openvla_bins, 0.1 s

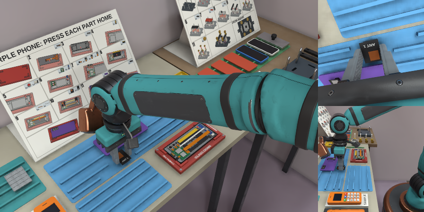R -102 135 869, 0 74 68, -73 46 -50, 32. Camera 702, 0 -73 -68

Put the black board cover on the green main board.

144 125 126 128 128 128 70
